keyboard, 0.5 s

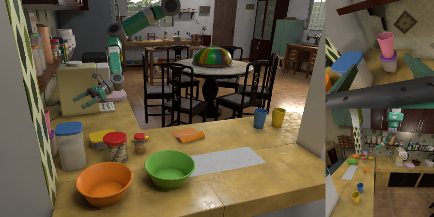R -410 400 1095, -75 31 -59, -62 0 78, 110. Base. Camera 1467, 0 37 93, 100 0 0

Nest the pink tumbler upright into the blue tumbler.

B 71 -1 0.0
